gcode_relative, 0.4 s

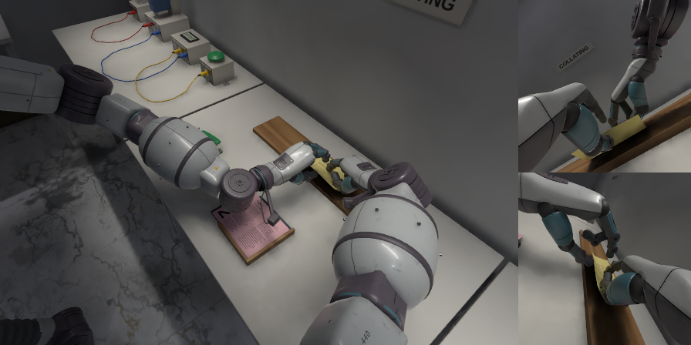R 866 -158 795, 9 16 -98, 48 86 18, 0, tips 44 96 117, 40 137 149, 8 50 80. L 831 -82 854, 77 -2 -64, -64 2 -77, 17, tips 21 -32 153, 23 -84 155, 9 -54 93. Base. Camera 366 -424 1453, 41 53 -75, 79 -61 0

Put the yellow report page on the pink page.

T2 G91 G1 X0.7 Y-0.3 Z-1.0 A0.0 B0.0 C0.0 S17.0
T2 M100 (thumb) -0.1 -1.2 -0.4
